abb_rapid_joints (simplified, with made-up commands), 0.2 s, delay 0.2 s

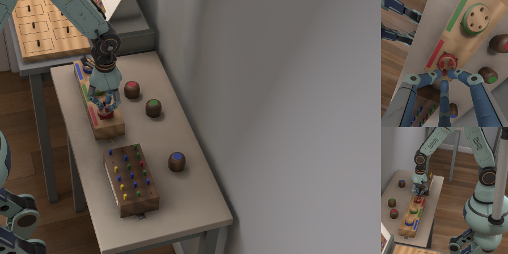R joints -4 17 124 -1 31 5, 372 28 111, 0 0 -100, 100 0 0, 15, tips 0 -15 147, 13 7 146, -13 8 146. Torso joints 271. Base. Camera 84 -1274 1427, 28 63 -72, 94 -33 7
MoveAbsJ [-4.3,16.6,124.5,-1.5,30.8,5.3], v10, fine, tool0;
g_MoveTo 14.8;
Set_thumb [0.0,-15.5,146.5];
Set_index [13.3,7.3,146.2];
Set_middle [-13.4,7.8,146.3];
Set_torso [270.8];
Set_base [0.0,0.0,0.0];

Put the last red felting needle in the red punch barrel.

MoveAbsJ [6.0,16.9,121.2,1.2,34.0,-7.0], v300, fine, tool0;
g_MoveTo 15.1;
Set_thumb [0.0,-15.5,146.7];
Set_index [12.7,6.8,146.2];
Set_middle [-13.4,8.0,146.3];
Set_base [-0.1,0.2,0.0];
